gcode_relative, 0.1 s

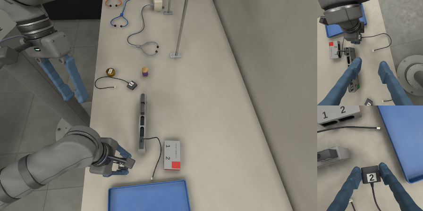R 561 -275 853, 28 8 -96, 16 -99 -3, 39. L 407 -167 1084, 29 -32 -90, -95 2 -32, 38. Camera 679 -343 1499, -9 45 -89, 96 27 4

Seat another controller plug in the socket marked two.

T1 G91 G1 X-5.6 Y2.8 Z7.8 A1.1 B3.2 C-1.3 S29.1
T2 G91 G1 X0.6 Y-0.7 Z0.0 A1.0 B-2.4 C-2.5 S38.2
